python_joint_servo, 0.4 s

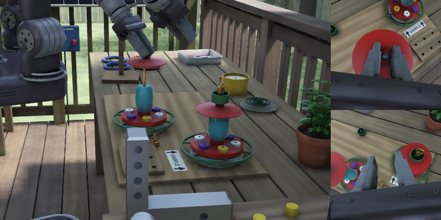R joints 57 -8 33 93 -129 -59 -99, 389 -426 347, 67 19 -72, 27 -96 0, 34. L joints -51 9 25 101 76 5 98, 370 -219 259, 37 -58 -72, -85 -53 -1, 22. Torso joints 645. Camera -167 -1448 557, 42 84 -34, 90 -43 2
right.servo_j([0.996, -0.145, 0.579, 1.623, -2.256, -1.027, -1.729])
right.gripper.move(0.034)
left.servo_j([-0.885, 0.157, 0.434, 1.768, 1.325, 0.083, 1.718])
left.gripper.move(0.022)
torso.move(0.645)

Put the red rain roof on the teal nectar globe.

left.servo_j([-0.911, 0.120, 0.512, 1.725, 1.358, 0.077, 1.698])
left.gripper.move(0.010)
